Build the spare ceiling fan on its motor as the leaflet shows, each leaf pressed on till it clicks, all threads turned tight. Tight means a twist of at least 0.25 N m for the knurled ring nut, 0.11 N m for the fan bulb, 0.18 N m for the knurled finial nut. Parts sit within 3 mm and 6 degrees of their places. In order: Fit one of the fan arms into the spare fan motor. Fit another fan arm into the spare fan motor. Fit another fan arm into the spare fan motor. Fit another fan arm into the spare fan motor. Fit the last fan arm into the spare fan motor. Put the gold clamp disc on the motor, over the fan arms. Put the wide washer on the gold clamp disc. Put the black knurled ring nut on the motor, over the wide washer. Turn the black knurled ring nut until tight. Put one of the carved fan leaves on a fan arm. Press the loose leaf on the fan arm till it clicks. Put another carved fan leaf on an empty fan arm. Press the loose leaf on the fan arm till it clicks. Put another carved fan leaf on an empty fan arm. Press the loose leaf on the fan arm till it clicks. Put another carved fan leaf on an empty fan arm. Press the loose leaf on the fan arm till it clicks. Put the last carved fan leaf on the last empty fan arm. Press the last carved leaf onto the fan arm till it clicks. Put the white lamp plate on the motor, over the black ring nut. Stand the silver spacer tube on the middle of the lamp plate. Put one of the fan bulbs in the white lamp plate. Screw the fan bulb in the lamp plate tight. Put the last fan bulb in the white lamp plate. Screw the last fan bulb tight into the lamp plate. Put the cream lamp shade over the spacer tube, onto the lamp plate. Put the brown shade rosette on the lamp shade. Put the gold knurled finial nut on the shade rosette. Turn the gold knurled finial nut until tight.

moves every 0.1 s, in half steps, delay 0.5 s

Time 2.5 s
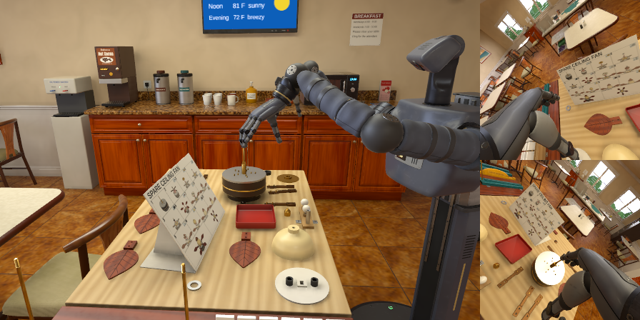C518 R553566616500600500402500478096t515488623i521606624m504606625r487607622l472604602e628572646 L514563499500600500598500522096t515512623i521394624m504394625r487393622l472396602e582544442

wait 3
R496502498
R496504495497500501500
R494504494e492506498
R492504494497500501500e492510498
R490504493496502500500e492508498
R490508490496502500500e490508497
R486508488496500500500e486510497 L501500498
R485508485495500502500e484510496
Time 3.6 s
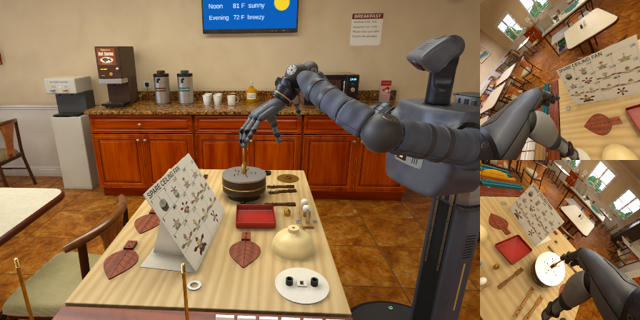C518 R552566615500600499402499478096t515488623i521606624m504606625r487607622l472604602e628572646 L514564499500600500598500522096t515512623i521394624m504394625r487393622l472396602e582544442

R483508484495500502500e482510495
R483508482495500502500e480510494
R479506480495500502500e482508495
R478506477495500502500e480508494
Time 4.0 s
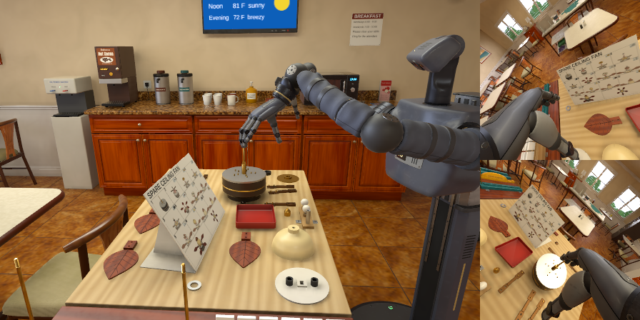C518 R550568613500600496402499479096t515488623i521606624m504606625r487607622l472604602e626574646 L514564499500600500598500522096t515512623i521394624m504394625r487393622l472396602e582544442

R477506474495500502500e480510494
R477506472495498502500e479510493
R478504470495498502500e472504492
R476502469496498503500e472504492
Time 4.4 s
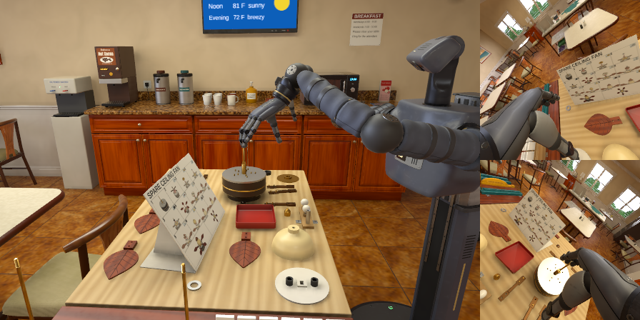C518 R546570609499600492402497479096t515488623i521606624m504606625r487607622l472604602e622576645 L514563499500600500598500522096t515512623i521394624m504394625r487393622l472396602e582544442

R474500468496498503500e472502492
R475498466e471500491
R478496465498500504500e471500491
R478494465498498504500e473500490
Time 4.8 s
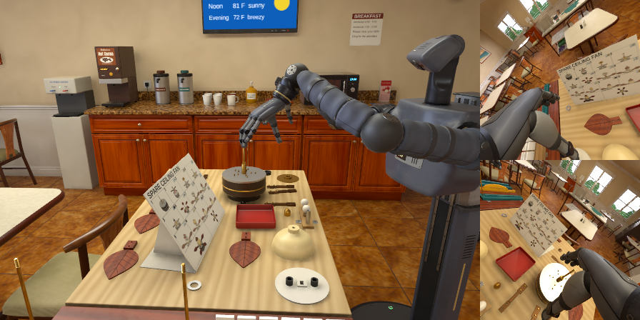C518 R540571604498599488403496478096t515488623i521606624m504606625r487607622l472604602e617578643 L514563499500600500598500522096t515512623i521394624m504394625r487393622l472396602e582544442

R476494464498498504500e472496489
R478492465500498504500e472494489
R479492466e476490494
R479490466500500504500e475484491
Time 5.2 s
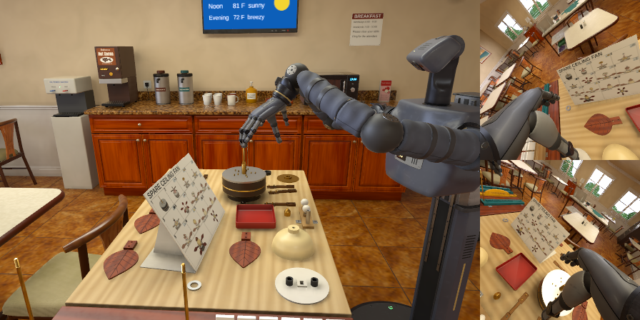C518 R535571596497599486403494477096t515488623i521606624m504606625r487607622l472604602e611577642 L514563499500600500598500522096t515512623i521394624m504394625r487393622l472396602e582544442

R480490469502500505500e480482494
R484488471503500504500e482480495
R485488474504500505500e482482495
R484488475503500506500e483480493
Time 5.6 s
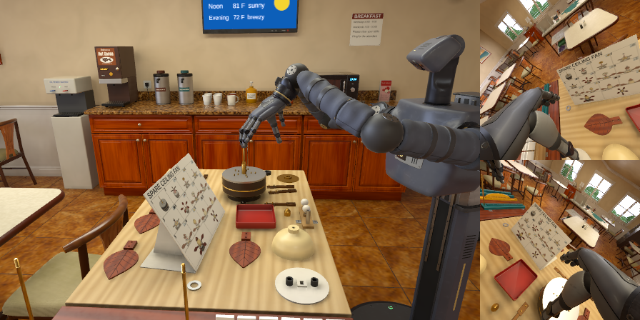C518 R530569589495599486403491476096t515488623i521606624m504606625r487607622l472604602e605576640 L514564499500600500598500522096t515512623i521394624m504394625r487393622l472396602e582544442

R486488479e488478496
R489488483503502504500e490478497
R490488485504502505500e490480497
R490490485504502505500e492482498
